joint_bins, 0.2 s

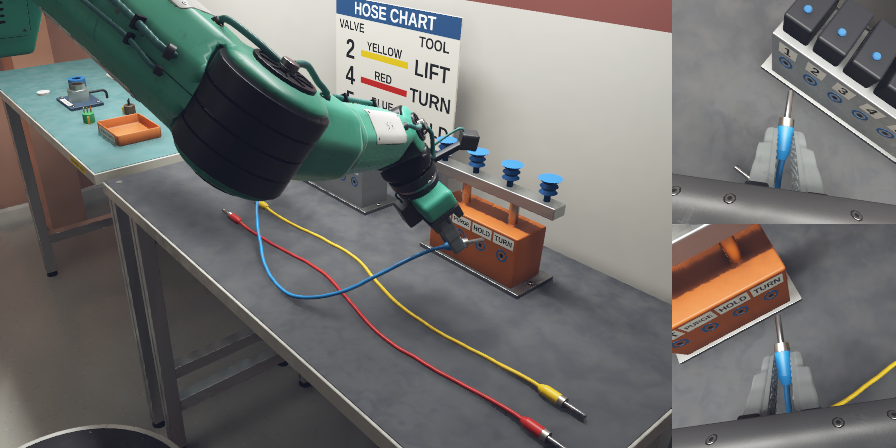R joints 23 63 -51 100 30 -53 -116, 569 -474 109, 50 -17 -85, -32 -95 0, 14. L joints 62 11 -101 88 -148 87 115, 574 7 107, 46 25 -85, 46 -89 -1, 13. Torso joints 880. Base. Camera -83 -1027 581, 54 70 -47, 79 -61 0

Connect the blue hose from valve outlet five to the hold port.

130 133 122 129 138 144 103 0 131 122 123 126 126 114 109 0 128 128 128 128
